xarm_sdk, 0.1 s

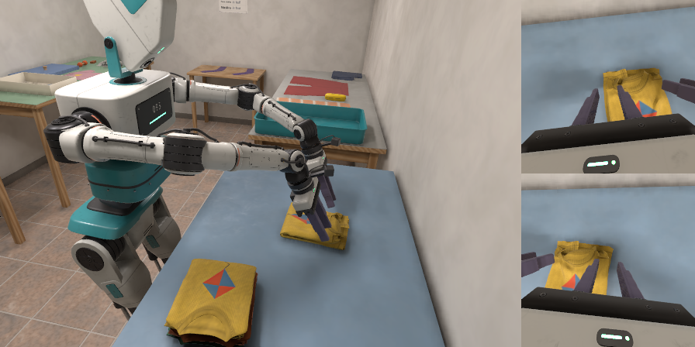R 678 -49 65, 46 9 -88, -7 -99 -14, 44. L 690 121 65, 44 -16 -88, -7 -99 14, 44. Base. Camera 639 -863 691, -17 86 -49, 98 21 3
right.set_servo_cartesian([678.1, -49.2, 64.9, -171.2, -26.6, -8.1])
right.set_gripper_position(290)
left.set_servo_cartesian([689.8, 120.5, 64.6, 170.9, -26.6, 0.1])
left.set_gripper_position(295)
base.move(0.0, 0.0, 0.0)

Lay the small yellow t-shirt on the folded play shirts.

right.set_servo_cartesian([678.4, -41.8, 52.6, -170.6, -26.3, -8.4])
right.set_gripper_position(277)
left.set_servo_cartesian([689.9, 117.3, 51.9, 170.5, -26.2, 0.3])
left.set_gripper_position(262)
